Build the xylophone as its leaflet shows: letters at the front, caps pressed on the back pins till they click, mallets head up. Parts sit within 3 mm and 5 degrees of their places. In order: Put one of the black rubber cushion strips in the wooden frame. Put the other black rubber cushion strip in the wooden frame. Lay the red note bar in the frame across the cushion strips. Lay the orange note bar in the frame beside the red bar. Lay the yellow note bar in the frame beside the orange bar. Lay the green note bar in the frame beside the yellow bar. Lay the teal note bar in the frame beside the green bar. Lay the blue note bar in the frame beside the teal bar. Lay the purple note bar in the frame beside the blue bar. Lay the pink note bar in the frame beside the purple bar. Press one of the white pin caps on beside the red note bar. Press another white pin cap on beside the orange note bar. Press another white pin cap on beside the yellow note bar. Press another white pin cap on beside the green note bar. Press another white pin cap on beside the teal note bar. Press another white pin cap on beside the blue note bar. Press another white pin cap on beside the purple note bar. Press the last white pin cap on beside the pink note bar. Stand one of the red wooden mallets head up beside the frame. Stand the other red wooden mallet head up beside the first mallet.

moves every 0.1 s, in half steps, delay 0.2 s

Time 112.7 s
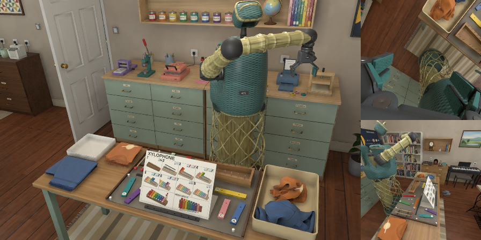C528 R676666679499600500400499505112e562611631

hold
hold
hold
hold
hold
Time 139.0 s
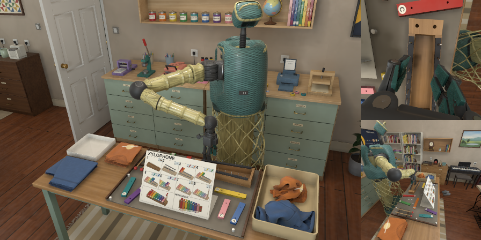C528 R533776641500600501563499578059e428681680

R411494532500566500500
R420504557500566500500
R434514573501564503500
R451526580501556503500
R462534573499548502500
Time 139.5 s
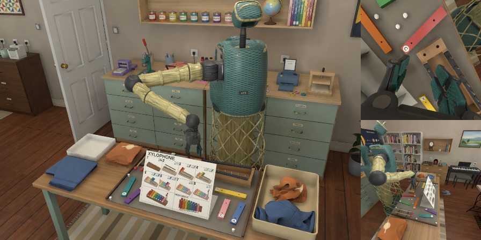C528 R508773646500600500597499526059e416680709

R474538557500534500500
R486538537502522501500
R493538519502516501500
R498532506500512500500
R499520502
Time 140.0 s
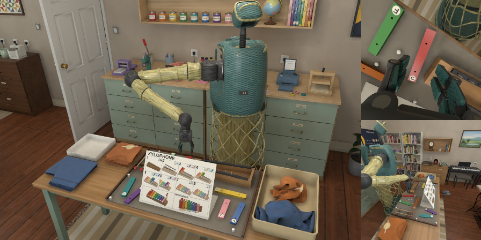C528 R499781664500600501599500486059e413681730

hold
hold
hold
R503526499502500501486
R503552499
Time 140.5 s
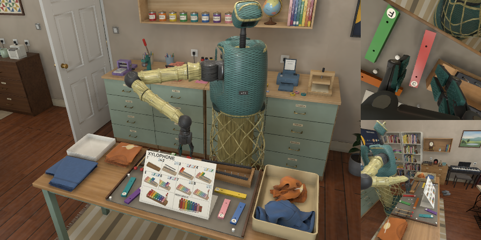C528 R498785665500600501598500481059e413682730

R503574499503500499500
R503584499
R503572499
R502548501
R500524500e496506526
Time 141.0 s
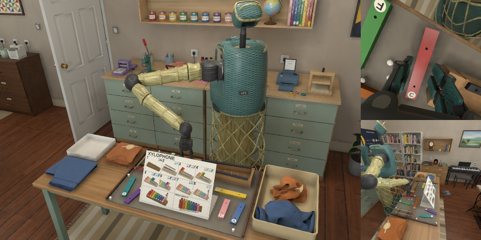C528 R499800665500600502598500480045e414685721

hold
hold
R501502498500498500460
R501502498500498500460
R501502498500500500460
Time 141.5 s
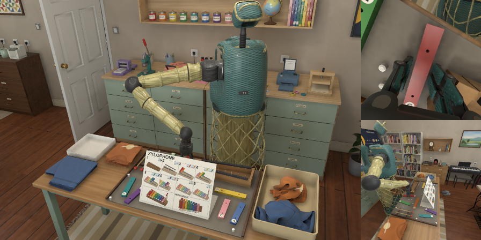C528 R499806666500600502598500480045e415687718

R501504498500500500467
hold
hold
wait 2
R501488498
R501470498
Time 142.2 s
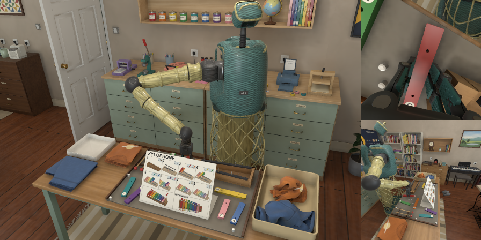C528 R499806666500600502598500481032e415687718

R499448497
R495428496
R495408492502496501500
R497394484502488501500
R517398468502468501500
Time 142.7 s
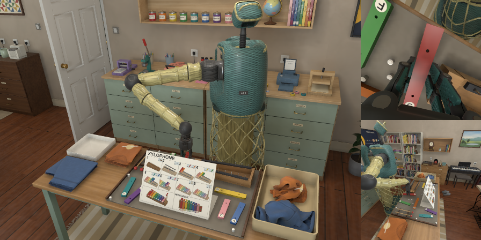C528 R498794665500600501598500481032e413684725

R540412455502448501500
R560432448502436501500
R574450447500432500500e513492432
R579466449501428498500
R580478453501426498500
